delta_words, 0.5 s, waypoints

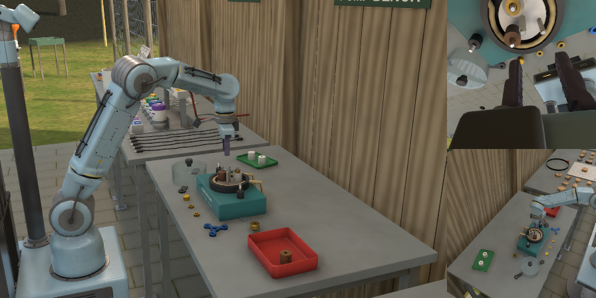R -1 479 1425, 0 100 -1, 12 -1 -99, 36. Base. Camera 671, 0 32 95, 100 1 0

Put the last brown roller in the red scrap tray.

R left 14 down 80 away 34 cw 1
